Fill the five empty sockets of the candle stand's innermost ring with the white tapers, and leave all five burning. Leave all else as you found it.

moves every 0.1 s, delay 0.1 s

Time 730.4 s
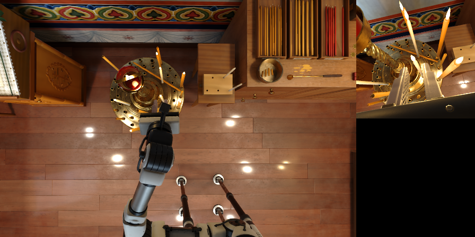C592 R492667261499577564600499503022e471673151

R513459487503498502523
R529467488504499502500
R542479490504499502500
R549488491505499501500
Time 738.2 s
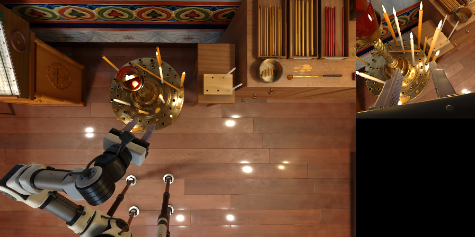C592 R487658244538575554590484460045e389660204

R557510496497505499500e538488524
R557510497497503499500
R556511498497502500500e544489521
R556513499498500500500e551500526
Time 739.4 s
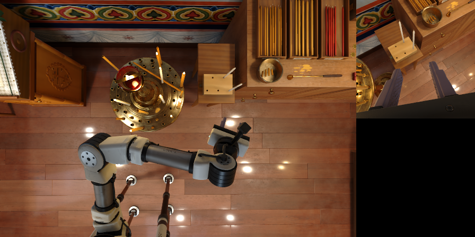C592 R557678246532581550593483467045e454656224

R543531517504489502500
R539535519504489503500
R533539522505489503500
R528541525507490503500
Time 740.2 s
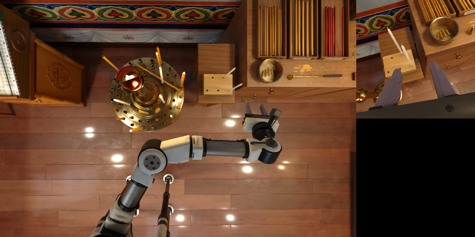C592 R584711265509573568600495493045e488671218

R488537533507499503500
R484530529506501502500
R485522523504502501500
R488515516503502501500
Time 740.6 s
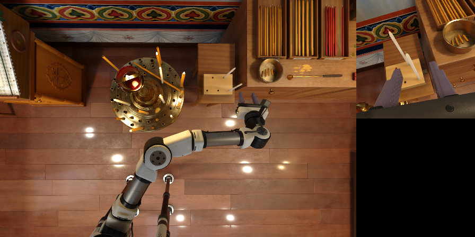C592 R580724276505566575600499494045e487677220

R493507509502502501500
R497502503
hold
hold
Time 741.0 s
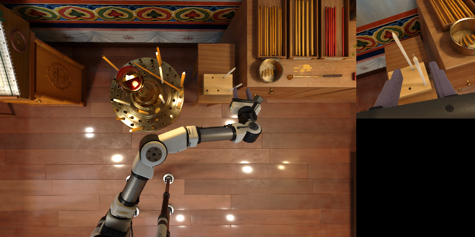C592 R577728281507564576600500491045e484678222

R500500500
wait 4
R502505505
R503510511
R502514515
R502514516
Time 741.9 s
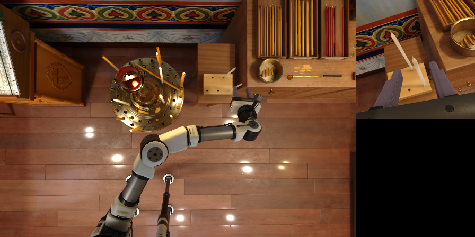C592 R577731284506564576600500492045e485681222

R501511513
R501507508
R500503504
hold
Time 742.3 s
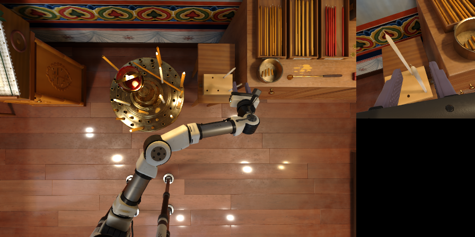C592 R578735289506564576600500492045e487684221

R500500500
R500500500499500500460
R500500500499500500460
R500500500500500500460
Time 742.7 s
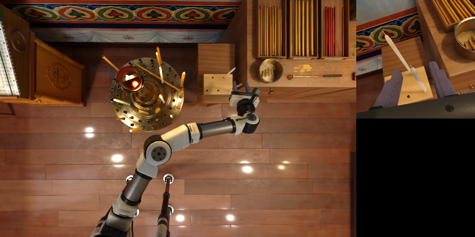C592 R578735289506565576600500492045e487684221

hold
R500500500500500500461
hold
hold
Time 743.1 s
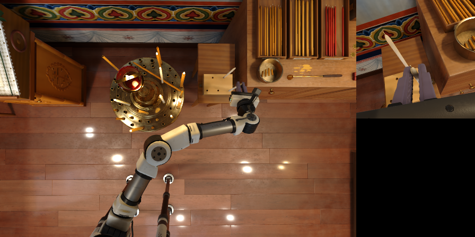C592 R578735289506565576600500491008e487684221

hold
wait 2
R500487500
R500473500
R500459500
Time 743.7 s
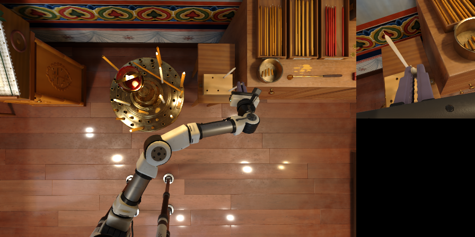C592 R578731289507565576600500491007e487681221

R500452500
R500449503498502502500
R501451505496505504500
R500456507493510507500
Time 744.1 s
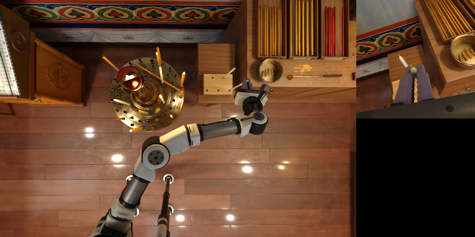C592 R578711289507567574599502489007e487672219

R497461508491515510500
R493463508491518511500
R489464507493520512500
R485465506495521513500
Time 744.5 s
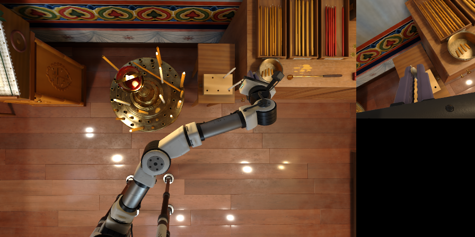C592 R576695292512577563593513466007e488665217

R482466505496522513500
R479468504496523513500
R476469504497523512500
R473472504498524512500
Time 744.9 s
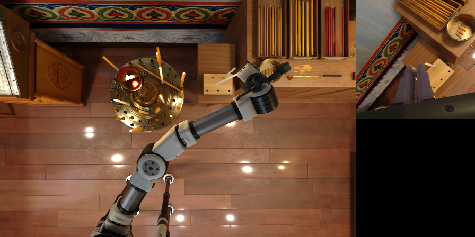C592 R568680294517583553573526437007e485659216

R471474504499524512500
R469477504499524513500
R466479505500523513500
R463483505501523513500
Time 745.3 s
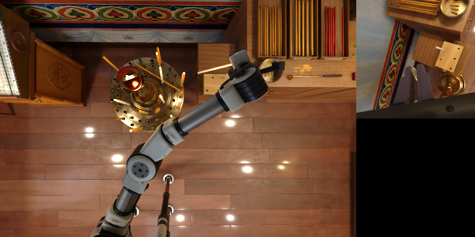C592 R555669296520587546541535416007e478653217

R461486505501523513500
R458490505502522514500
R457493505504522515500
R453498505506520517500e457500508
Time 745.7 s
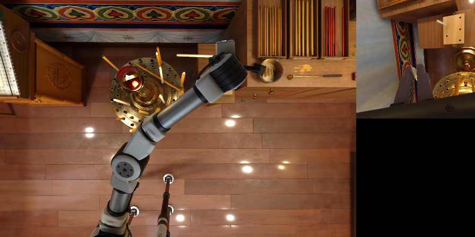C592 R538664298517589543503543410007e464650219

R452502504508518517500e451506509
R451508503511516516500e444510510
R453511500513515516500e441512506
R459514495513512514500e443510500
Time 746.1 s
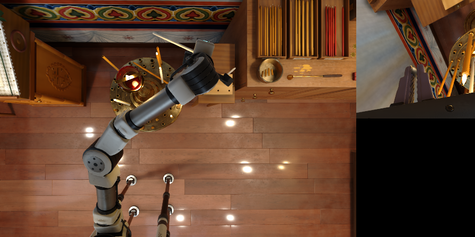C592 R518666300508585552469552421007e441654223

R468516489512508510500e451506496
R481514485509505507500e464505495
R491511484505503504500e479507498
R498506490e492507501
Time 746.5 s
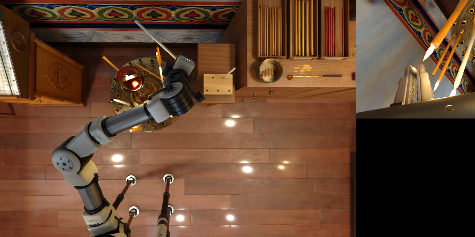C592 R506671295504576565453559434007e424656221

R499503497
hold
R500500500
hold
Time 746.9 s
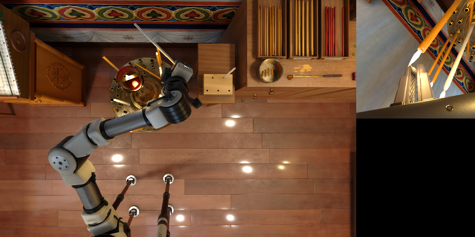C592 R505672294504576565452559435007e424658222

Re500489495
Re499480491
Re499476488
R499500500500500500500e499479489
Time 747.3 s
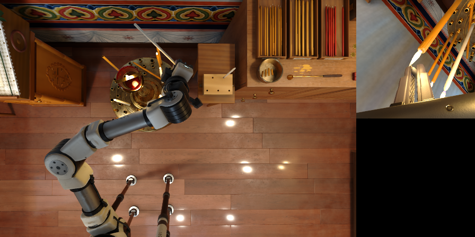C592 R505672294503575566452559435007e423651218

Re500487493
hold
hold
hold
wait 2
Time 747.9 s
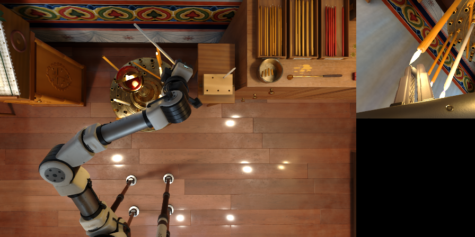C592 R505672294503575566452559435007e423648217

hold
hold
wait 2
R498490508499499498500e503510506
R496480516498498494500e507520513
